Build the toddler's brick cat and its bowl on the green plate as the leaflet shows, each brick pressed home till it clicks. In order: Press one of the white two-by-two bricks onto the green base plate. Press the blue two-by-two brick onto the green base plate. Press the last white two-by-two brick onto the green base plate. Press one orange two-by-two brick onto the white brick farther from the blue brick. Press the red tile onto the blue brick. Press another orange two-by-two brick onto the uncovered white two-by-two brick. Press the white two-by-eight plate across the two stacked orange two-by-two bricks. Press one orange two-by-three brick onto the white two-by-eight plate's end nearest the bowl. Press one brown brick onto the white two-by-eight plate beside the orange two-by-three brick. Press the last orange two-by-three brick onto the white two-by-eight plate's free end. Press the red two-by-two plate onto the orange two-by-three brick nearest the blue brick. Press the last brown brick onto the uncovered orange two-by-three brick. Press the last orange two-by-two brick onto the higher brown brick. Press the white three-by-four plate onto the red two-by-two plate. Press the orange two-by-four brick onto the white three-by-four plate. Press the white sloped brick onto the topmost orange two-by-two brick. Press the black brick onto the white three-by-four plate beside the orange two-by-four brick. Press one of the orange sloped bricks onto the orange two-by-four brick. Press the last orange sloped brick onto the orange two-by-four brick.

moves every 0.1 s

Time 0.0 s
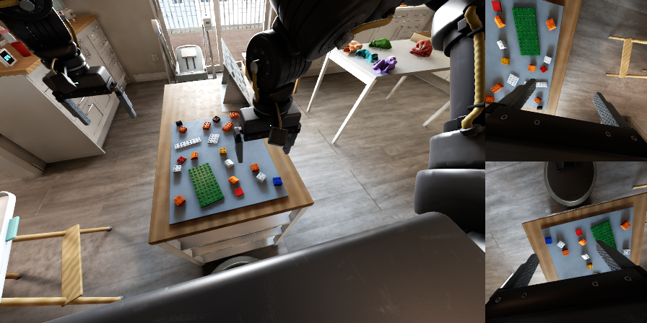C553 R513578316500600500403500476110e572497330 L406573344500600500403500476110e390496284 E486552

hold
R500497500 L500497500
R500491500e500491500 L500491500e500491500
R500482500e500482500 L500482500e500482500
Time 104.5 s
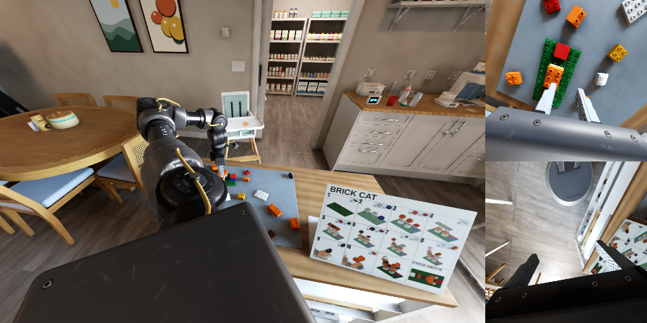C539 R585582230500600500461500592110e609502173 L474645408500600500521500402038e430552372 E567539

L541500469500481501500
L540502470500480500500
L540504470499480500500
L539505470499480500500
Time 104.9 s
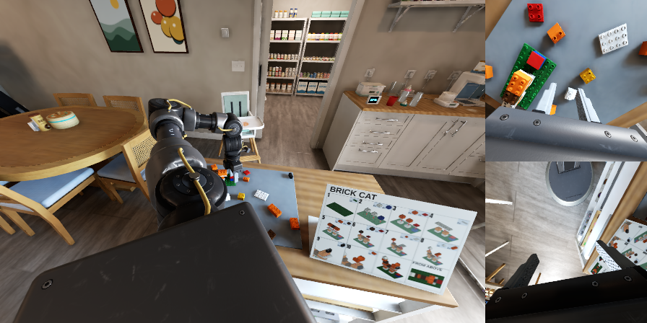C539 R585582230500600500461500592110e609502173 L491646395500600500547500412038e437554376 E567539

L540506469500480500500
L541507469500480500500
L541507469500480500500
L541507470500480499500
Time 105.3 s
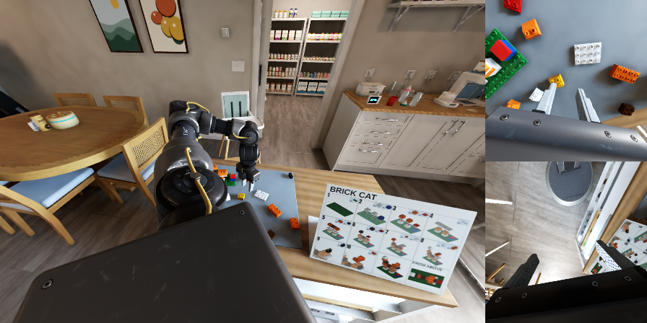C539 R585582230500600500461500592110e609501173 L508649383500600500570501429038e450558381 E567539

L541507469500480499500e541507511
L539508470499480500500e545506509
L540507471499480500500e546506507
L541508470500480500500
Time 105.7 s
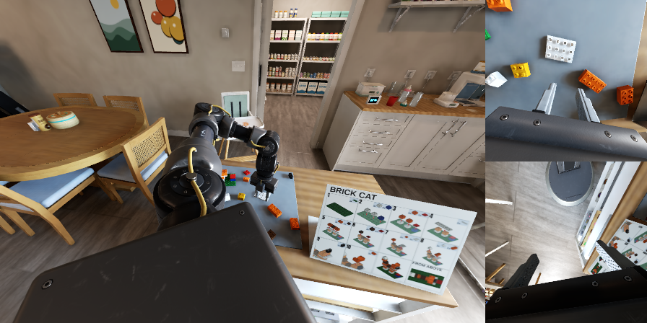C539 R585583230500600500461500592110e609502173 L525653370500600500588500452038e468561385 E567539

L540508470500480500500
L540509469500480500500
L540509469500480500500e552506496
L541509469500481500500e554503493
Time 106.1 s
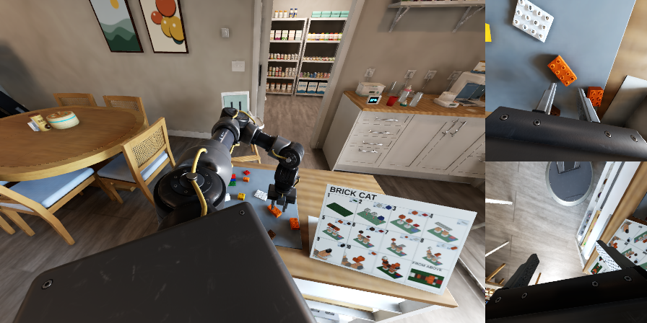C539 R585583230500600500461500592110e609502173 L542657357500600500598500479038e490565384 E567539

L538508472500483500500e548503491
L534509475500486500500
L524508482500492500500
L514508488
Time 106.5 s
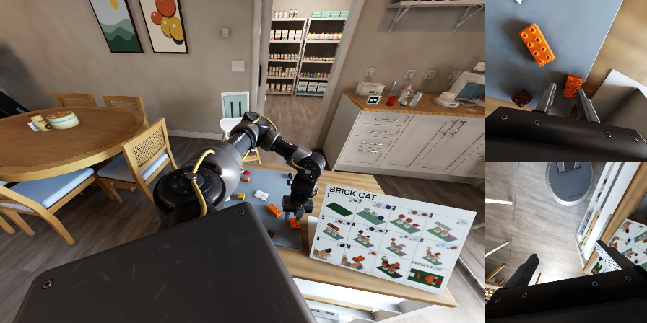C539 R585583230500600500461500592110e609502174 L554660348499600500600501495038e508567380 E567539

L506504495
L502502499500500499500
L500500500
hold
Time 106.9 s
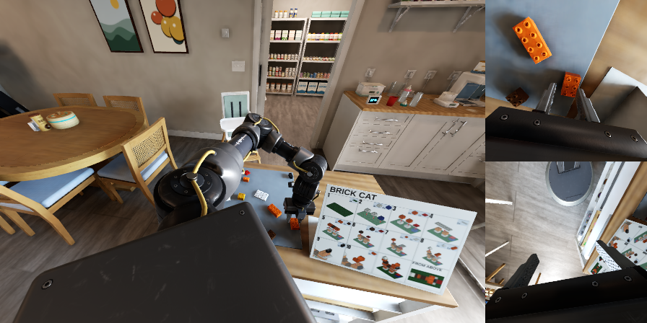C539 R585583230500600500461500592110e609502173 L555661347500600500600500495038e510569379 E567539

hold
L503501501
L506503501
L506507501
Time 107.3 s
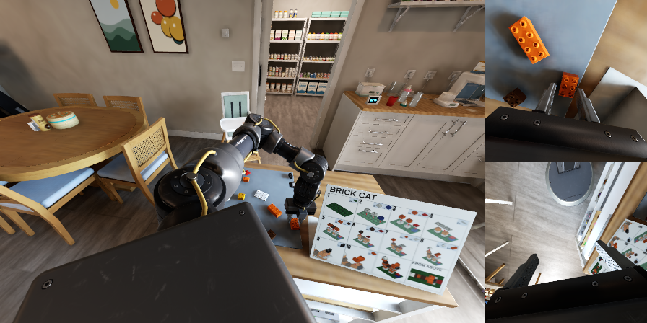C539 R585583230500600500461500592110e609502173 L557662348500600500600500495038e511569379 E567539

L504511501
L502511500
L500510500
L499509500
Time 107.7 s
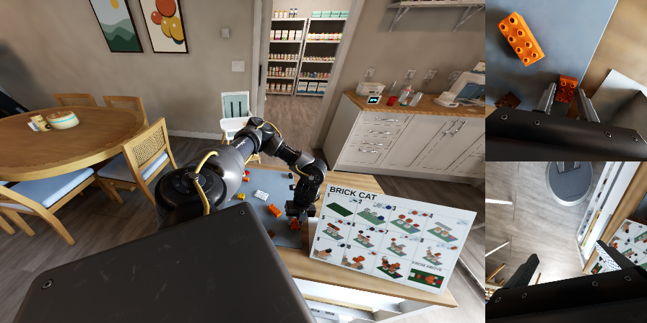C539 R585583230500600500461500592110e609502173 L557667348500600500600500495038e512571378 E567539

L500508500
L500505499
hold
L500500500
L500500500500500500461
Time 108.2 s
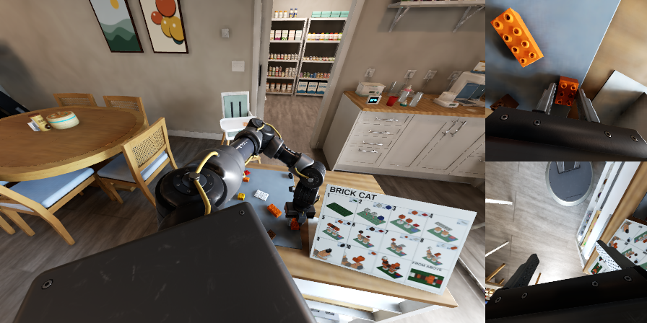C539 R585583230500600500461500592110e609502173 L558668348500600500600500495038e512573378 E567539

hold
hold
hold
hold
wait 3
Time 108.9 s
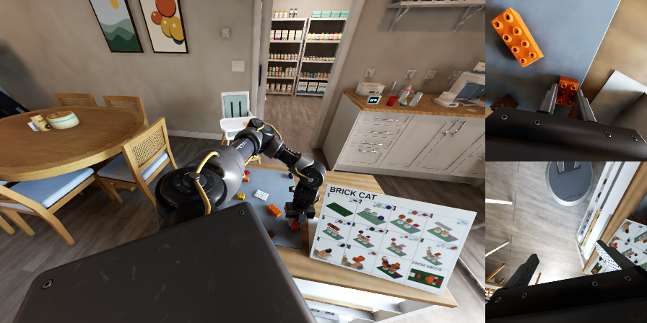C539 R585583230500600500461500592110e609502173 L558669348500600500600500495030e512573378 E567539

L499491501
L496483503
L487476508500498500500
L477475514500494500500
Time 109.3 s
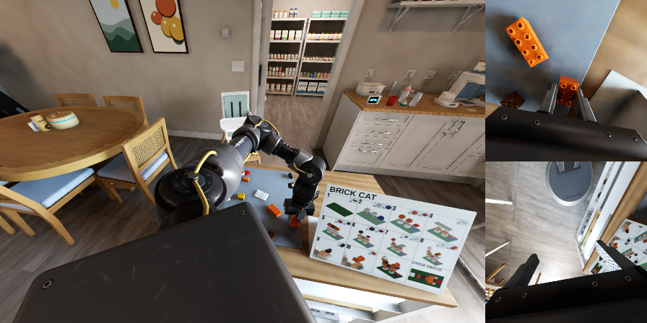C539 R585583230500600500461500592110e609502173 L555663349500600500600500496030e509569380 E567539

L468478521500488500500
L462483525500484500500
L460488525499482501500
L461491525500481501500
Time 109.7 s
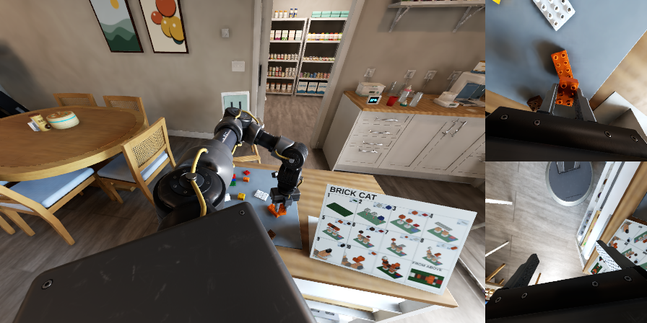C539 R585583230500600500461500592110e609502173 L540655359500600500599500517030e491564384 E567539

L462492525500481500500
L463493524500481500500
L462494524500482500500
L462494524500482500500
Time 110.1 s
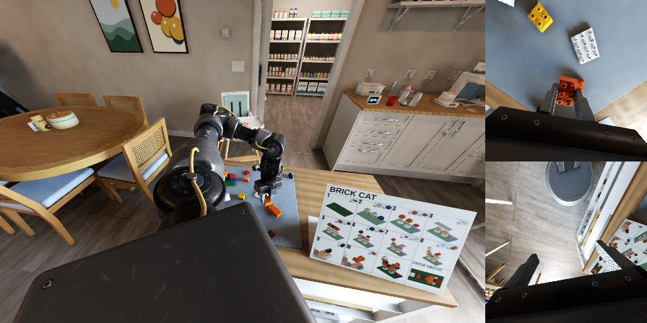C539 R585583230500600500461500592110e609502173 L525652369500600500590500543030e471561385 E567539

L462494525500481500500
L462495525500481501500
L462495524500481501500
L463495524500482500500
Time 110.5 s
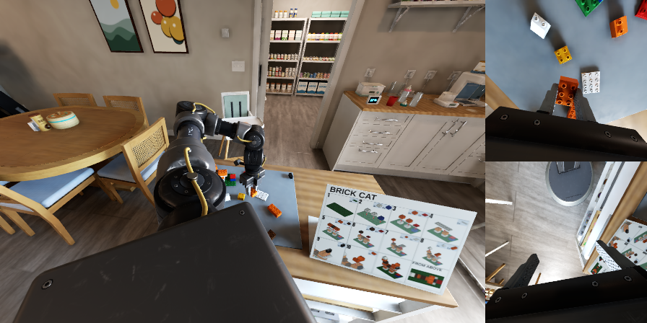C539 R585583230500600500461500592110e609502173 L508650379500600500575500566030e453558382 E567539

L463496525501481500500
L462496524501481500500
L462496524500481500500e469496487
L463496524500482500500e472498487
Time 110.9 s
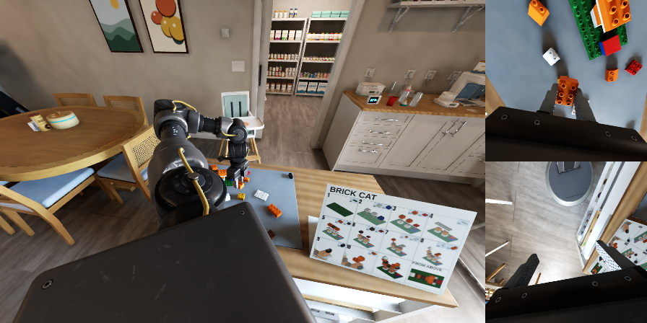C539 R585582230500600500461500592110e609502173 L492648390500600500554500584030e438555376 E567539

L463496524500482500500e475498488
L462496525500481500500e478497488
L462497524500481500500e480498488
L462497524501481501500e483497490
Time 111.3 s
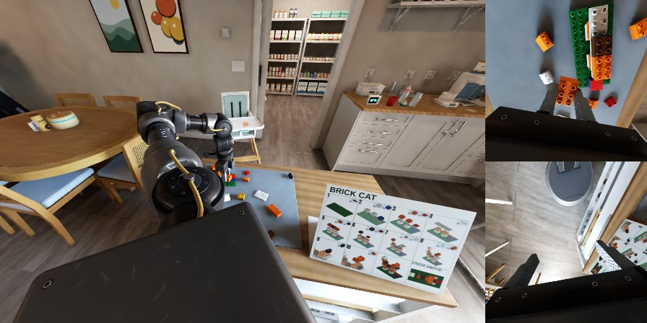C539 R585583230500600500461500592110e609502173 L477647400501600500529500596030e429555371 E567539

L461497524500481501500e487492492
L462497525500481500500
L463499525501483500500
L465500523501485501500
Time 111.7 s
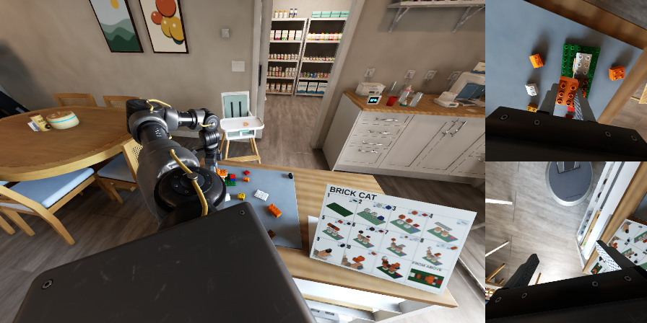C539 R585583230500600500461500592110e609502173 L460646410500600500502500600030e424552368 E567539

L471502518500491501500
L480505513500496500500
L490507507
L497506502
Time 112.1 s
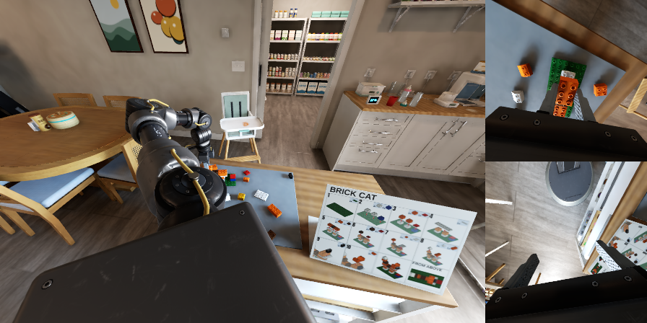C539 R585583230500600500461500592110e609502173 L451648416500600500494500600030e425552368 E567539

L500505499
hold
L501501500
hold
hold
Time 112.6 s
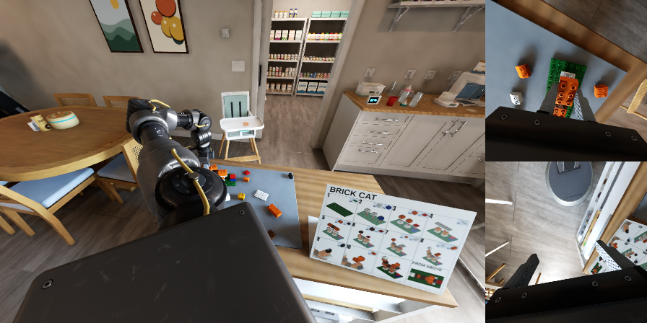C539 R585583230500600500461500592110e609502173 L451649416500600500494500600030e425552368 E567539

hold
L499502499
L499505499
L500508500
L501509501
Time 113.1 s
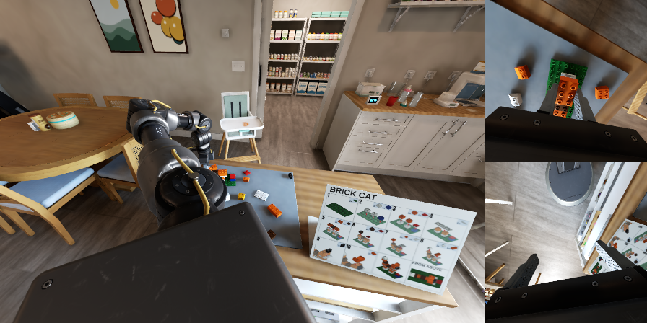C539 R585583230500600500461500592110e609502173 L451651416500600500494500600030e426553369 E567539

L500509500
L500506500
L500504499
L501503500
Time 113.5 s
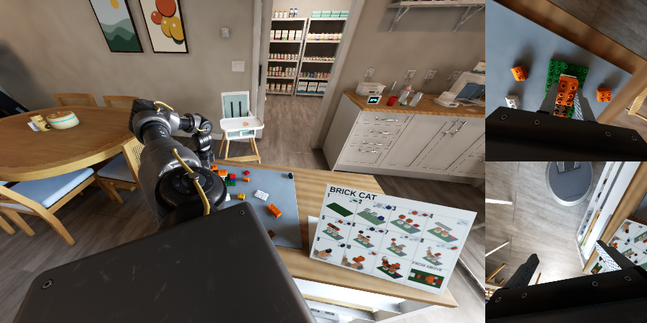C539 R585583230500600500461500592110e609502173 L451654416500600500494500600030e426553369 E567539

L501504500
L500504500
L500506500
L500509500
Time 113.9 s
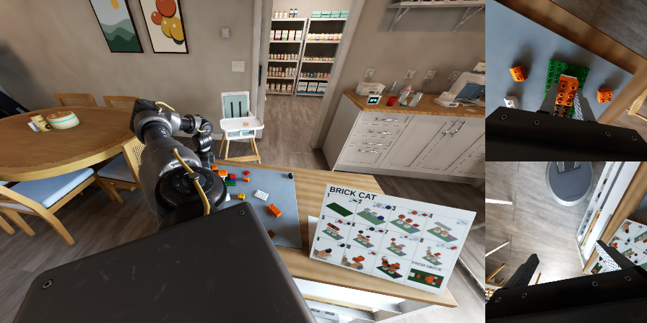C539 R585583230500600500461500592110e609502174 L451655417500600500494500600030e427553370 E567539

L500512500
L500513500
L500512500
hold
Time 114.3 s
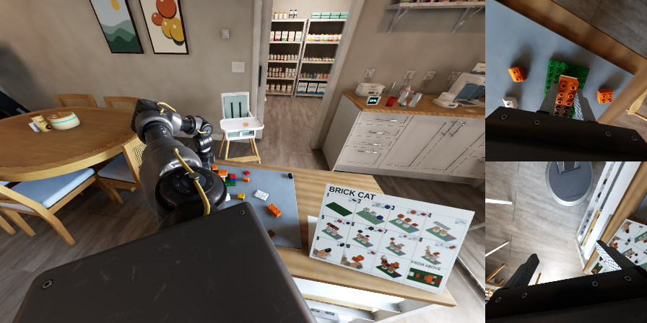C539 R585583230500600500461500592110e609502175 L451656418500600501494499600030e428554372 E567539

hold
L500506500
L500501500499500500513
L500500500
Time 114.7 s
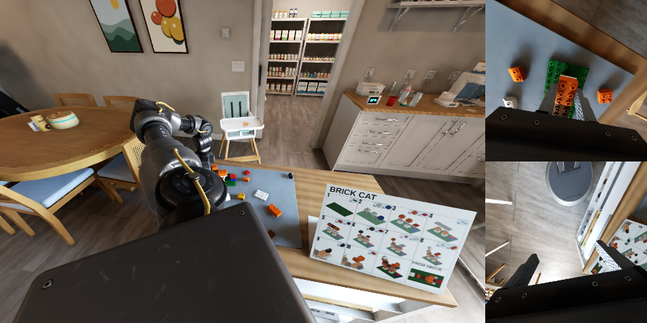C539 R585583230500600500461500592110e609502173 L452656416500600500494500600040e427553370 E567539

L500499499
L500498498
hold
hold
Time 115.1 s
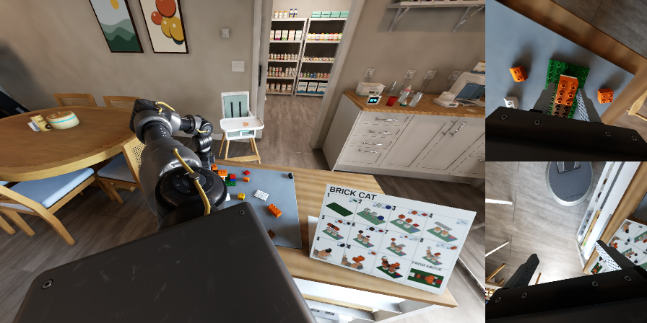C539 R585583230500600500461500592110e609502174 L451655416500600500494500600043e427553370 E567539

hold
hold
hold
L501492500
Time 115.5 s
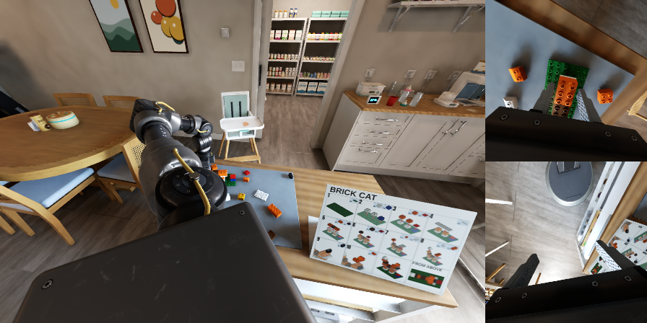C539 R585583230500600500461500592110e609502173 L452656416500600500494500600043e427553370 E567539

L503483500500499500500
L512476503500497500500
L523475507500494500500
L537483511500490500500
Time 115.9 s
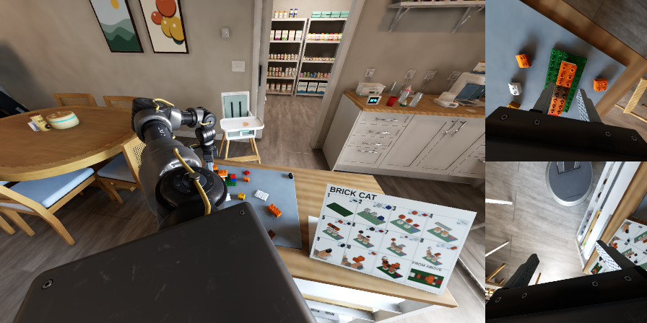C539 R585583230500600500461500592110e609502174 L458646418500600500487500599043e428552370 E567539

L547493513500485500500
L552502515500483501500
L552506515500483501500
L552509515500482500500
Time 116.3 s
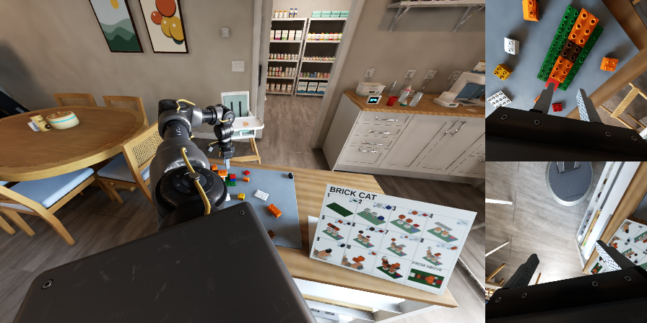C539 R585583230500600500461500592110e609502173 L480647424500600500464500593043e443556378 E567539

L551511515500482500500
L549514514500483500500
L548516514500485500500e554511510
L541519512501488500500
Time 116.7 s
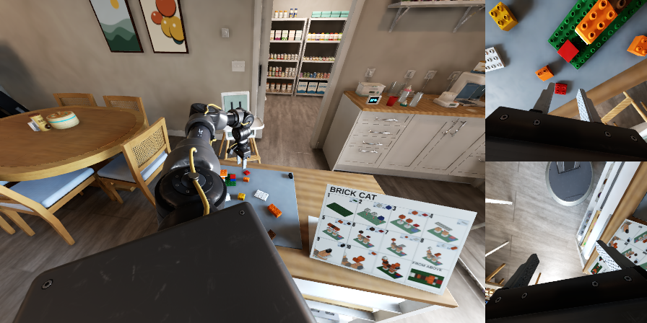C539 R585583230500600500461500592110e609502173 L500653431500600499443500582043e465561384 E567539

L532521510501492500500
L516520504500496500500
L506516502
L500509501
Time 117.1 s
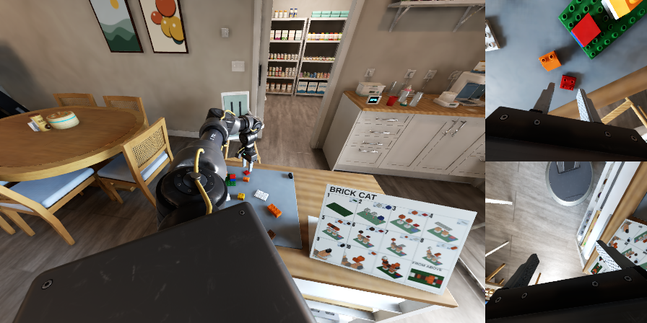C539 R585583230500600500461500592110e609502173 L507661432500600499438500579043e478566385 E567539

hold
hold
hold
L500500499
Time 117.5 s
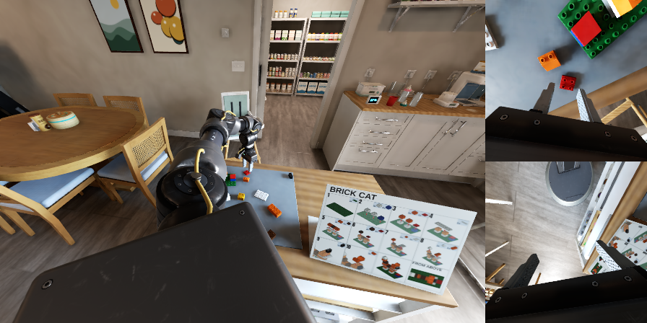C539 R585583230500600500461500592110e609502173 L507661433500600500438500579043e478567385 E567539

L500501499
L498507501500499500500
L498512502
L498514501
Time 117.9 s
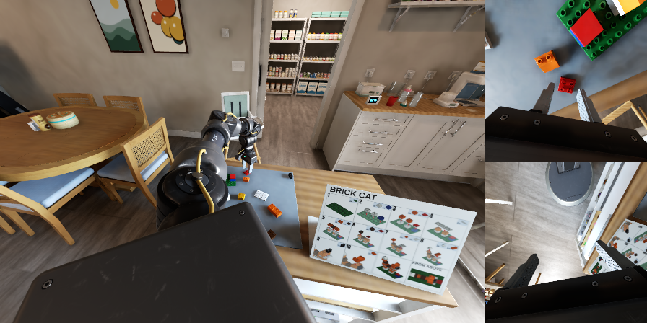C539 R585583230500600500461500592110e609502173 L506664433500600500438500578043e479568385 E567539

L499513500
L500512500
L500511500
hold
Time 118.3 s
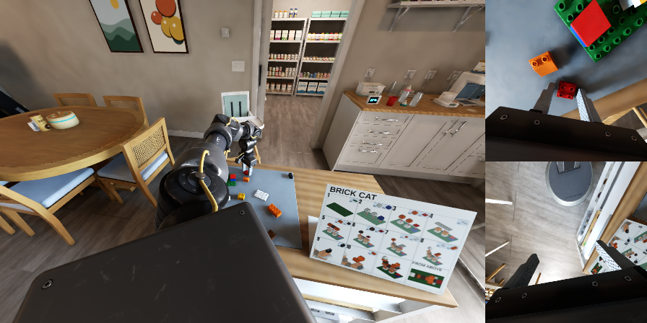C539 R585583230500600500461500592110e609502173 L506670433500600500438500578043e481571384 E567539

L500502500
hold
L500500500501500500460
L500500500501500500460
L500499500500500500460
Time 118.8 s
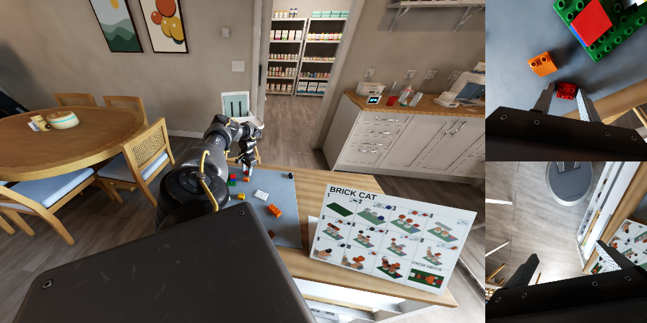C539 R585583230500600500461500592110e609502173 L506670433500600501438499578038e481572384 E567539

L500499499500500499462
hold
L499500500500500500500
L500500500
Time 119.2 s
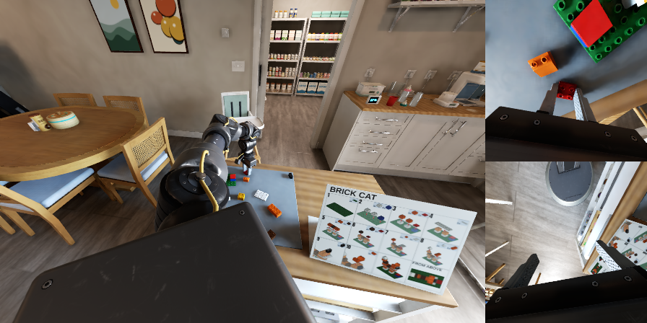C539 R585583230500600500461500592110e609502173 L506670433500600500438500578031e480572384 E567539

hold
hold
hold
L499491499
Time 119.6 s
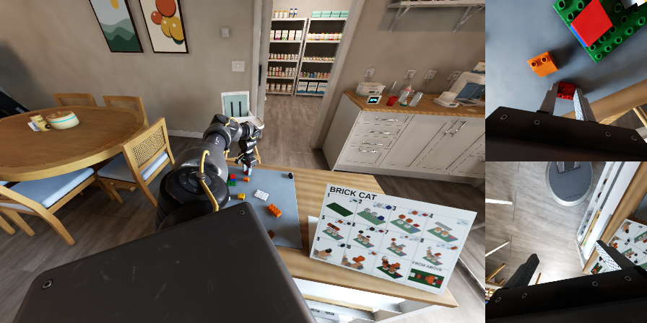C539 R585583230500600500461500592110e609502173 L506670433500600500438500578031e480572384 E567539

L498482499
L492472497500502500500
L486467493500506500500
L477468489500511500500
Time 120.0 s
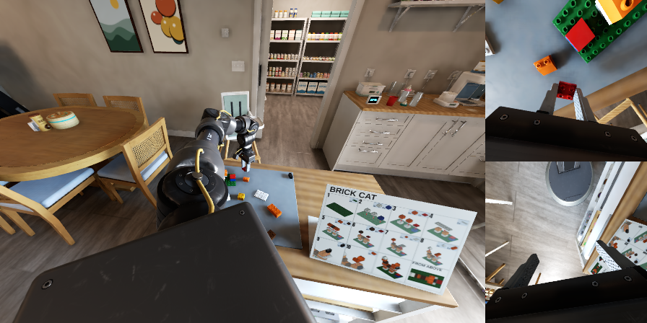C539 R585583230500600500461500592110e609502173 L503659432500600501441500581031e471565385 E567539

L471475486499516500500
L468480485499518500500
L468484485499519500500
L468487484500519500500
